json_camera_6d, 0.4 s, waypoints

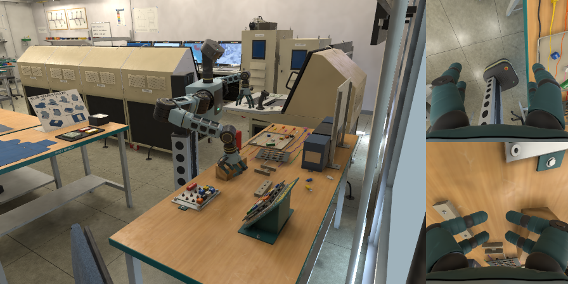R 99 155 1390, 15 86 49, -75 -22 62, 24, tips 19 -20 109, 19 20 109, -19 20 109, -19 -20 109. L 241 -279 2202, 1 94 35, 70 24 -67, 112, tips 19 66 131, 19 -66 131, -19 -66 131, -19 66 131. Base. Camera 703, -1 -94 -35
{"right": {"position": [0.099, 0.155, 1.390], "rotation": [-0.647, 0.455, -0.612, -0.748, -0.224, 0.624], "gripper": 0.024, "thumb": [0.019, -0.020, 0.109], "index": [0.019, 0.020, 0.109], "middle": [-0.019, 0.020, 0.109], "ring": [-0.019, -0.020, 0.109]}, "left": {"position": [0.241, -0.279, 2.202], "rotation": [0.710, -0.257, 0.656, 0.704, 0.240, -0.668], "gripper": 0.112, "thumb": [0.019, 0.066, 0.131], "index": [0.019, -0.066, 0.131], "middle": [-0.019, -0.066, 0.131], "ring": [-0.019, 0.066, 0.131]}, "base": [0.000, 0.000, 0.000]}

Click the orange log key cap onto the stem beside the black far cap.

{"right": {"position": [0.235, 0.117, 1.461], "rotation": [-0.766, 0.420, -0.487, -0.617, -0.267, 0.740], "gripper": 0.024, "thumb": [0.019, -0.020, 0.109], "index": [0.019, 0.019, 0.109], "middle": [-0.019, 0.020, 0.109], "ring": [-0.019, -0.020, 0.109]}, "left": {"position": [0.241, -0.278, 2.202], "rotation": [0.710, -0.257, 0.656, 0.704, 0.240, -0.668], "gripper": 0.112, "thumb": [0.019, 0.066, 0.131], "index": [0.019, -0.066, 0.131], "middle": [-0.019, -0.066, 0.131], "ring": [-0.019, 0.066, 0.131]}, "base": [0.000, 0.000, 0.000]}
